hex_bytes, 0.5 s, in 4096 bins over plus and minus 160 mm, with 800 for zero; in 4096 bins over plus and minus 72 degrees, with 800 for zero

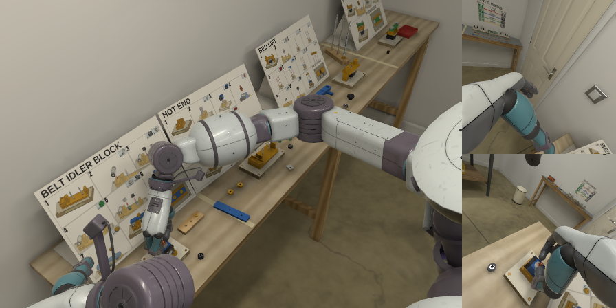R -190 953 715, -1 100 0, -30 0 -95, 7, tips 24 39 133, 27 78 135, 9 54 93. L -286 593 348, -42 61 67, 74 -19 64, 119, tips 21 14 152, 30 -130 154, 6 -130 154. Base. Camera 1017, 0 65 76, 100 0 0

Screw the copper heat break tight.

8238138078047FC195FB27FF82C8008057C5809800800800800800800800800800000800800800800800800800800800800800800
